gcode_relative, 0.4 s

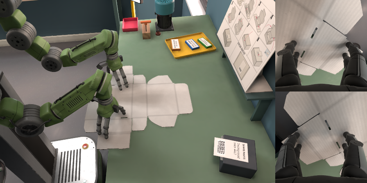R 414 -147 843, 0 0 -100, 61 79 0, 120, tips 20 -67 149, 18 69 148, -18 72 148, -18 -70 149. L 462 145 834, 2 0 -100, -36 93 0, 126, tips 18 75 146, 18 -75 146, -18 -74 147, -18 74 147. Base. Camera 504 -746 1633, 5 69 -72, 99 -15 -8

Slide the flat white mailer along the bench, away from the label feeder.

T1 G91 G1 X0.7 Y0.0 Z13.7 A0.0 B0.0 C0.0 S126.1
T1 M100 (thumb) -2.2 -7.0 -2.6
T1 M100 (index) 0.0 5.8 -2.3
T1 M100 (middle) 0.0 2.1 -0.4
T1 M100 (ring) 0.0 -5.8 -2.4
T2 G91 G1 X-0.6 Y-0.5 Z-1.0 A0.0 B0.0 C0.0 S119.1
T2 M100 (index) 0.0 1.2 0.2
T2 M100 (middle) 0.0 1.2 1.1
M100 (base) -0.1 0.4 0.0
